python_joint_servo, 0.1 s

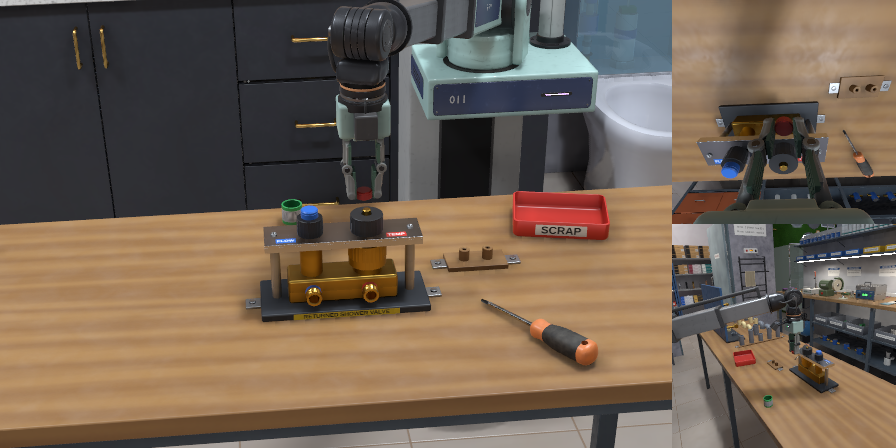R joints 24 102 169 169 0 -102 -24, 762 -323 146, 0 0 -100, 0 100 0, 23. Torso joints 503. Base. Camera 2130 -461 798, -89 6 -46, 8 100 -2
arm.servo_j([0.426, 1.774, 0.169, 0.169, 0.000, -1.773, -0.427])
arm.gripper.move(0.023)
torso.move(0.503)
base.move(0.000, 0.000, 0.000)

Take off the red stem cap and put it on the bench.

arm.servo_j([0.434, 1.696, 0.156, 0.156, -0.001, -1.697, -0.435])
arm.gripper.move(0.013)
